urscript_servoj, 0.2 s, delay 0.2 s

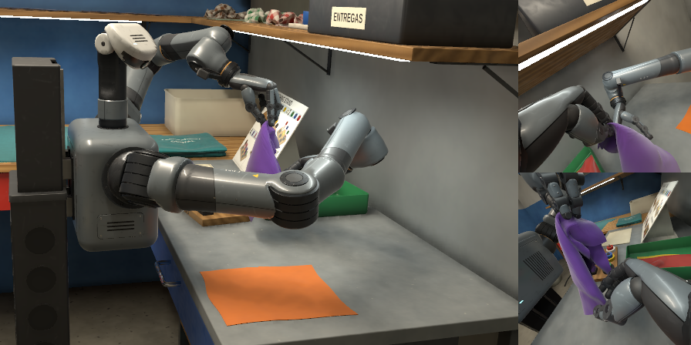R joints 72 54 -49 90 145 -96 -6, 444 -66 139, -79 -1 -61, 4 100 -8, 23, tips 17 24 124, 25 64 125, 6 62 125, -13 40 67. L joints 128 83 -81 125 -85 54 -125, 417 -13 290, 30 -25 -92, -81 44 -38, 0, tips 17 -36 124, 24 -50 125, 6 -46 124, -14 -43 56. Torso joints 458. Base. Camera -149 -1466 549, 34 91 -24, 94 -34 5
servoj([1.2653, 0.9473, -0.8629, 1.5658, 2.5302, -1.6830, -0.1052]) # right
rq_move(195) # right
set_thumb([0.017, 0.024, 0.124]) # right
set_index([0.025, 0.064, 0.125]) # right
set_middle([0.006, 0.062, 0.125]) # right
set_ring([-0.013, 0.040, 0.067]) # right
servoj([2.2398, 1.4472, -1.4132, 2.1743, -1.4810, 0.9365, -2.1806]) # left
rq_move(255) # left
set_thumb([0.017, -0.036, 0.124]) # left
set_index([0.024, -0.050, 0.125]) # left
set_middle([0.006, -0.046, 0.124]) # left
set_ring([-0.014, -0.043, 0.056]) # left
set_torso([0.458])
set_base([0.000, 0.000, 0.0000])

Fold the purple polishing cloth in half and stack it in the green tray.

rq_move(243) # right
set_thumb([0.017, 0.034, 0.123]) # right
set_index([0.024, 0.053, 0.124]) # right
set_middle([0.006, 0.053, 0.124]) # right
set_ring([-0.013, 0.041, 0.067]) # right
rq_move(253) # left
set_thumb([0.021, -0.069, 0.107]) # left
set_index([0.022, -0.031, 0.116]) # left
set_middle([0.006, -0.032, 0.114]) # left
set_ring([-0.013, -0.042, 0.057]) # left
set_base([0.000, 0.000, 0.0001])
